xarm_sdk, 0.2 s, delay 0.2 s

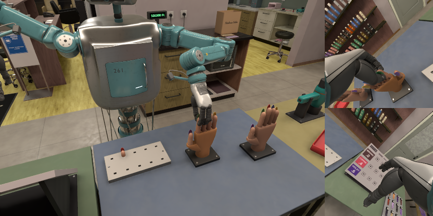R 374 -426 1157, 0 0 -100, 100 0 0, 96, tips 15 -12 123, 21 106 124, 4 106 125. L 567 162 998, 1 0 -100, -100 -1 -1, 9, tips 15 -33 124, 21 -58 125, 5 -56 124. Base. Camera 1043 -162 1431, -78 30 -56, 36 93 -1
right.set_servo_cartesian([374.0, -425.8, 1156.7, 180.0, 0.0, 90.0])
right.set_gripper_position(850)
right.move_thumb(15.0, -12.0, 123.1)
right.move_index(21.2, 105.6, 124.3)
right.move_middle(4.0, 106.3, 125.3)
left.set_servo_cartesian([566.8, 162.0, 998.5, -179.4, 0.1, -89.2])
left.set_gripper_position(83)
left.move_thumb(14.8, -32.5, 123.9)
left.move_index(21.1, -58.1, 124.9)
left.move_middle(4.7, -55.8, 124.2)
base.move(0.0, 0.0, 0.0)

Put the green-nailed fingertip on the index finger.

right.set_servo_cartesian([375.0, -425.6, 1156.7, 180.0, 0.0, 90.0])
left.set_servo_cartesian([567.4, 162.6, 999.5, -179.9, 0.2, -89.1])
left.set_gripper_position(106)
left.move_thumb(14.9, -30.8, 124.0)
left.move_index(21.4, -59.9, 125.1)
left.move_middle(4.6, -57.3, 124.4)
